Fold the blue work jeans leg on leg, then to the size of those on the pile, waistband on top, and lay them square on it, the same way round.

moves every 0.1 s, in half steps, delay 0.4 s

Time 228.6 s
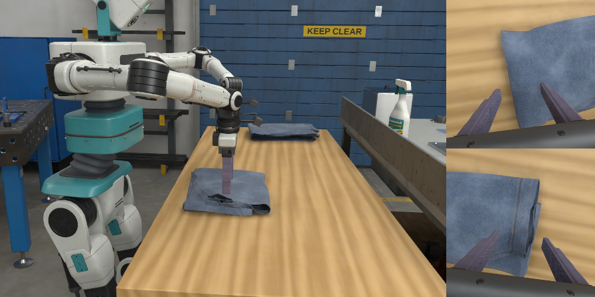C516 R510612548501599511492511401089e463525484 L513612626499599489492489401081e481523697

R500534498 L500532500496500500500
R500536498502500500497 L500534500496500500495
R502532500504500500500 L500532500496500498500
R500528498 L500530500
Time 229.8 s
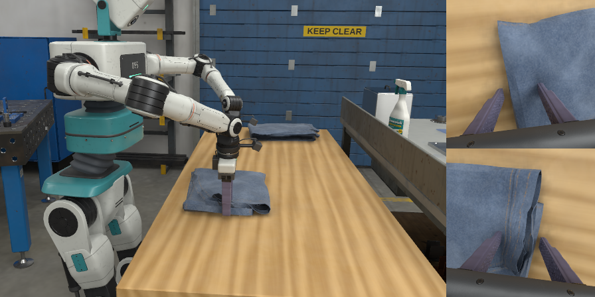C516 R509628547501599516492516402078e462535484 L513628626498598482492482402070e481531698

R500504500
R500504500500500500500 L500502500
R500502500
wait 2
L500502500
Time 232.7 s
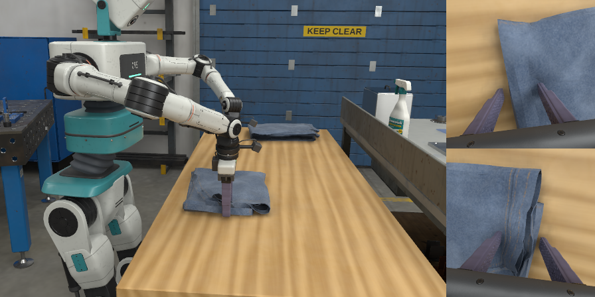C516 R509629547501599516492516402078e462536484 L513630626499598482492482402070e481532698

R500504502502500500494 L500504498498500500495
R500504504 L500504496498500500500
R500506502502500502494 L500506496498498502495
R500506504504500502500 L500506496496498502500
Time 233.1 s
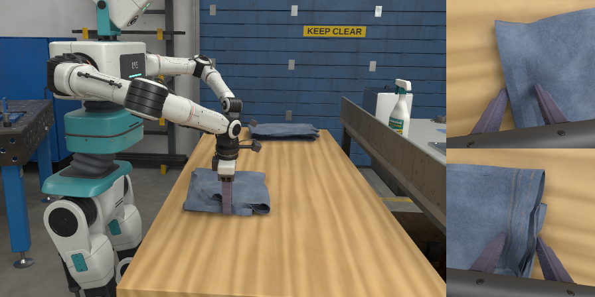C516 R510629549502598519492519402061e462536483 L513630624499598480492480402055e481532698

R500506504504500500493 L500504496498500500495
R501506506502500500500 L500504496
R500506504502500500494 L500504496500500500495
R501506506e502496502 L499504494
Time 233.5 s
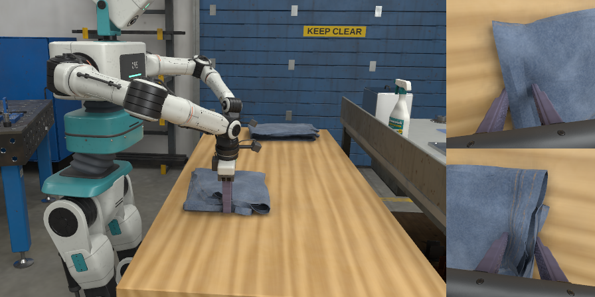C516 R510629550502598521493522403051e462537483 L513630623498597477493477403046e480532698

R500506504500500502493 L499504494500500502495
R499504506498500502500 L499502494
R500504504 L500504496502500500500
L500504496
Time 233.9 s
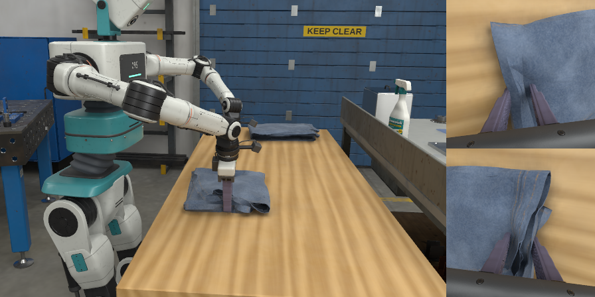C516 R510629551502597525493525403041e461538482 L513629623499597475492475403037e480533698

hold
hold
hold
hold
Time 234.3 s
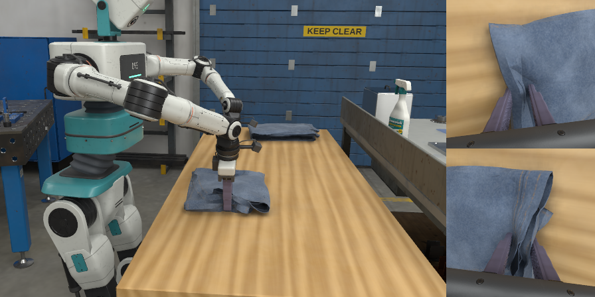C516 R510629552502597524492524403036e462537483 L513629622498597476493476403032e481533698

hold
R501508506500500500494 L500506496500500500496
R501508506500500500490 L499508494500500500491
R499508506 L499508492
R499506506500500500490 L499506492500500502490
R500510504 L499506494500500502495
R500510504498500502490 L497506492500500500490
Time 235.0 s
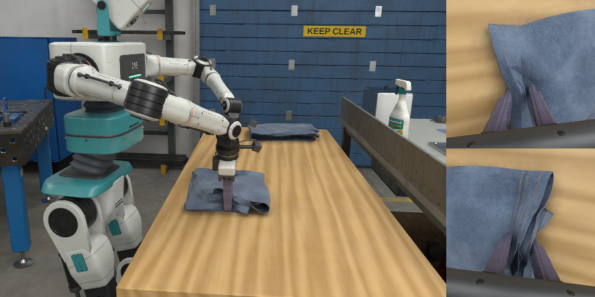C516 R510629552502597524492524403036e462537483 L513630622499597476493476403032e481533698

R498508504498500502490 L497504492500500500490
R498510502498500502490 L499506492500500502491
R498510502498500502490 L499506492500502502492
R498512498498500502490 L497506494500502500493
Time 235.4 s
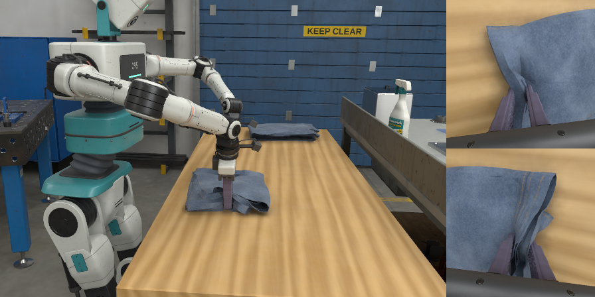C516 R510628554502597525493525403024e462537484 L513629621499597476493476403018e481533697

R498512498498502500490 L498506496500500500493
R498514498498502500490 L500508496500500502493
R498512498498500502500
hold
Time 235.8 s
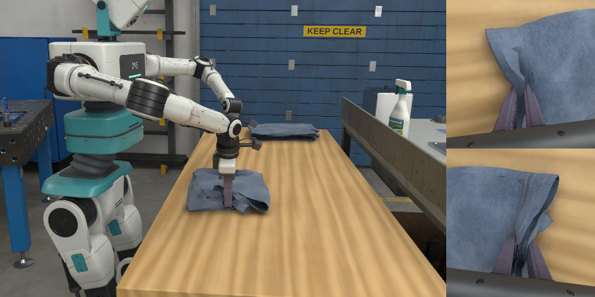C516 R510628555502597525493525403021e463537485 L513629620498597476492476403014e482533696

hold
L498506496
hold
hold
